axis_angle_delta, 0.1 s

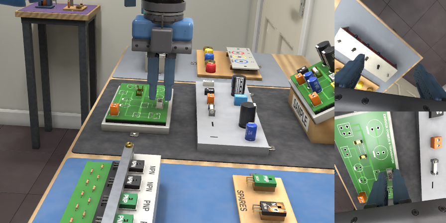R 441 -253 47, 0 0 -100, 87 -50 0, 15. L 562 119 129, 0 0 -100, 0 100 0, 94. Base. Camera 120 -878 298, 44 82 -38, 89 -46 4

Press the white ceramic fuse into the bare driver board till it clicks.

right position: 1.6 -0.9 1.4; rotation: 0.86 -0.51 0.00 6.4; gripper: 1.9
left position: 0.0 0.0 0.0
base: 0.0 0.0 0.0
